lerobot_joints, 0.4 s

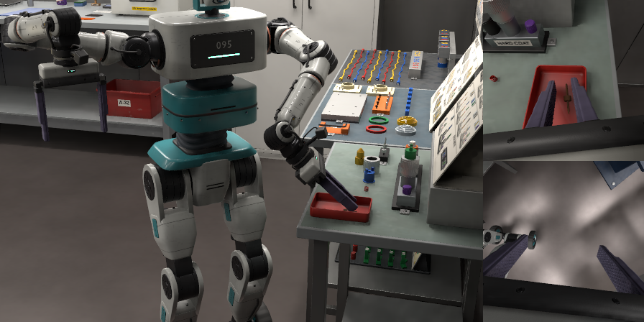R joints 11 105 5 103 108 -102 14, 342 -487 246, 0 0 -100, 0 -100 0, 128. L joints 91 -7 -125 56 72 -87 127, 615 132 33, 37 62 -70, 86 -51 0, 28. Torso joints 389. Base. Camera 1883 -815 771, -83 42 -37, 45 89 -1
{"right_j1.pos": 11.3, "right_j2.pos": 104.9, "right_j3.pos": 4.6, "right_j4.pos": 103.2, "right_j5.pos": 108.3, "right_j6.pos": -101.9, "right_j7.pos": 14.3, "right_grip.pos": 100, "left_j1.pos": 91.0, "left_j2.pos": -6.8, "left_j3.pos": -125.1, "left_j4.pos": 55.9, "left_j5.pos": 72.1, "left_j6.pos": -87.1, "left_j7.pos": 127.3, "left_grip.pos": 22, "t1.pos": 388.7, "forward.pos": 0.0, "left.pos": 0.0, "turn_left.pos": 0.0}

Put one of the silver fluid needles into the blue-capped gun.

{"right_j1.pos": 11.4, "right_j2.pos": 104.8, "right_j3.pos": 4.6, "right_j4.pos": 103.2, "right_j5.pos": 108.3, "right_j6.pos": -101.9, "right_j7.pos": 14.3, "right_grip.pos": 100, "left_j1.pos": 93.8, "left_j2.pos": -5.1, "left_j3.pos": -123.3, "left_j4.pos": 58.9, "left_j5.pos": 73.0, "left_j6.pos": -89.1, "left_j7.pos": 127.0, "left_grip.pos": 22, "t1.pos": 388.7, "forward.pos": 0.2, "left.pos": 0.0, "turn_left.pos": 0.0}
